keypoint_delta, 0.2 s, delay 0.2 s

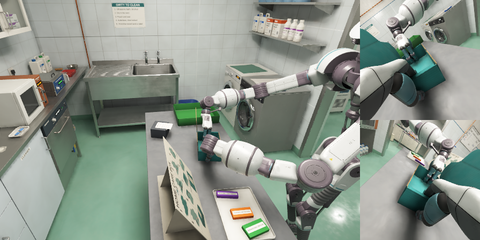R 192 823 1188, -4 99 -11, -13 -12 -98, 5, tips 22 49 151, 29 73 153, 6 76 154. L 170 823 971, -3 99 11, 0 11 -99, 4, tips 22 -48 151, 30 -71 153, 6 -73 153. Base. Camera 843, 0 50 87, 100 -1 0

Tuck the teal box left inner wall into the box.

R497467500501501505500500496t500500499i500500499m500500499 L499513500501500502501501493t502481493i500513496m501506497 B500500500
